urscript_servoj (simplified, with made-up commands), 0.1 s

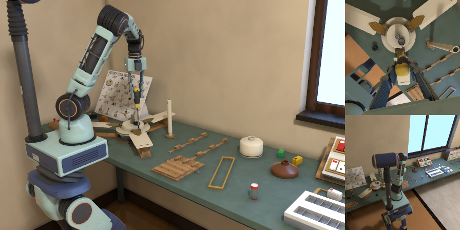R joints 55 29 84 109 -30 70 -29, 431 81 260, 0 2 -100, 93 -37 -1, 31. Torso joints 322. Base. Camera -651 -1167 689, 69 65 -31, 67 -74 -3
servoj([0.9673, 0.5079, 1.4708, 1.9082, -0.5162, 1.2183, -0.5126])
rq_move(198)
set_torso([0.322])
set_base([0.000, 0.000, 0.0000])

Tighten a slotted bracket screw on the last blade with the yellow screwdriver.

servoj([0.9733, 0.5024, 1.4763, 1.9055, -0.5097, 1.2228, -0.5107])
rq_move(215)
set_base([0.000, 0.000, -0.0001])
